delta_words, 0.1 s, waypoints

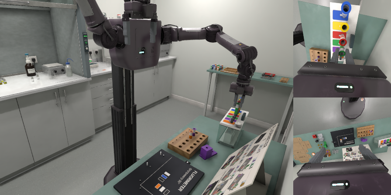R -20 53 678, 0 100 0, 74 0 68, 110. L 524 413 916, 0 100 0, 80 0 -61, 20. Base. Camera 639, 1 38 92, 100 -2 0

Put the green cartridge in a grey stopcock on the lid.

R right 1 tipaway 0 L down 5 away 1 tipaway 0 open 13 B500500500
